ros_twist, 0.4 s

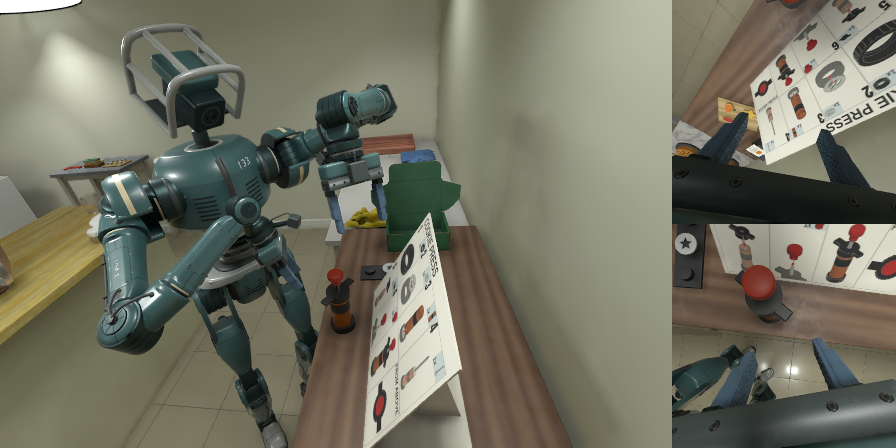R 343 35 214, 25 29 -93, 89 -44 10, 65. L 498 133 387, 32 -10 -94, 24 97 -2, 80. Base. Camera 919 -199 698, -73 47 -50, 60 79 -13

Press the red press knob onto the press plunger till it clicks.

right_twist: {linear: {x: -0.008, y: -0.017, z: -0.003}, angular: {x: -0.04, y: -0.03, z: 0.08}}
right_gripper: {position: 0.065}
left_twist: {linear: {x: 0.000, y: 0.000, z: 0.000}, angular: {x: 0.00, y: 0.00, z: 0.00}}
left_gripper: {position: 0.080}
cmd_vel: {linear: {x: 0.000, y: 0.000}, angular: {z: 0.000}}
